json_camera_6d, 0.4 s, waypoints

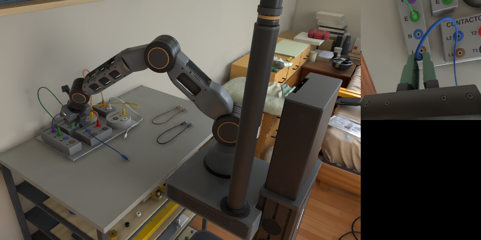R -424 12 1200, -41 60 69, 62 -37 69, 11. Base. Camera 772, 4 -86 -50
{"arm": {"position": [-0.424, 0.012, 1.200], "rotation": [-0.674, -0.706, 0.218, 0.616, -0.374, 0.693], "gripper": 0.011}, "base": [0.000, 0.000, 0.000]}

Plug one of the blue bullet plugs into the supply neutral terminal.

{"arm": {"position": [-0.468, 0.033, 1.245], "rotation": [-0.670, -0.709, 0.220, 0.620, -0.371, 0.691], "gripper": 0.000}, "base": [0.000, 0.000, 0.000]}
